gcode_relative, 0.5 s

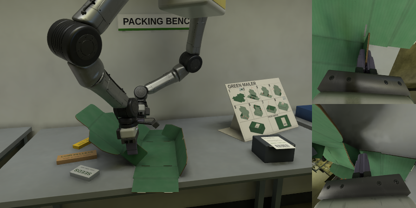R 300 -45 865, -19 42 -88, 36 -81 -47, 0. L 170 229 870, -8 -4 -100, -41 91 0, 2. Base. Camera -283 891 1245, 45 -86 -24, -89 -46 -3

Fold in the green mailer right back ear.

T1 G91 G1 X-40.7 Y23.2 Z19.8 A-16.4 B-7.3 C1.1 S0.0
T2 G91 G1 X0.0 Y0.0 Z0.0 A0.0 B0.0 C0.0 S0.0
